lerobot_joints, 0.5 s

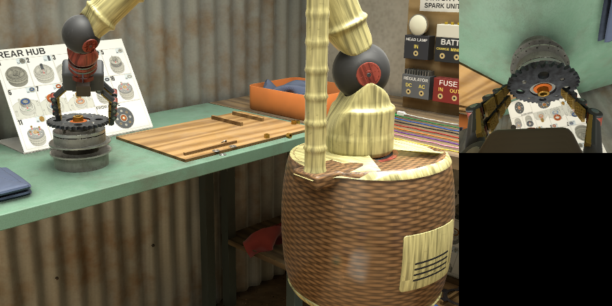R joints -60 23 21 87 -50 53 -63, 505 477 962, 58 -21 -78, 40 91 5, 113. Torso joints 155. Base. Camera -975 1071 1306, 79 -55 -27, -57 -82 -1
{"j1.pos": -59.7, "j2.pos": 23.3, "j3.pos": 20.9, "j4.pos": 86.7, "j5.pos": -49.8, "j6.pos": 53.1, "j7.pos": -62.8, "grip.pos": 86, "t1.pos": 155.5, "forward.pos": 0.0, "left.pos": 0.0, "turn_left.pos": 0.0}

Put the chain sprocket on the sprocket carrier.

{"j1.pos": -59.9, "j2.pos": 24.0, "j3.pos": 20.4, "j4.pos": 86.1, "j5.pos": -48.8, "j6.pos": 54.4, "j7.pos": -64.5, "grip.pos": 75, "t1.pos": 155.6, "forward.pos": 0.0, "left.pos": 0.0, "turn_left.pos": 0.0}
